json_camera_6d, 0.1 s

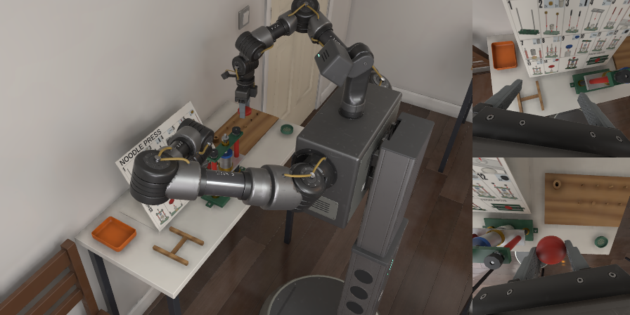R 33 -181 1856, 0 75 66, 28 -63 72, 53. L -172 68 1550, -28 40 87, 82 -38 43, 110. Base. Camera 1322, -1 -75 -66
{"right": {"position": [0.033, -0.181, 1.856], "rotation": [-0.959, -0.187, 0.212, 0.283, -0.634, 0.720], "gripper": 0.053}, "left": {"position": [-0.172, 0.068, 1.550], "rotation": [-0.510, -0.832, 0.220, 0.815, -0.385, 0.433], "gripper": 0.110}, "base": [0.000, 0.000, 0.000]}

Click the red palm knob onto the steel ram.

{"right": {"position": [0.021, -0.160, 1.801], "rotation": [-0.961, -0.175, 0.212, 0.275, -0.634, 0.723], "gripper": 0.041}, "left": {"position": [-0.172, 0.069, 1.550], "rotation": [-0.510, -0.831, 0.221, 0.815, -0.385, 0.433], "gripper": 0.110}, "base": [0.000, 0.000, 0.000]}
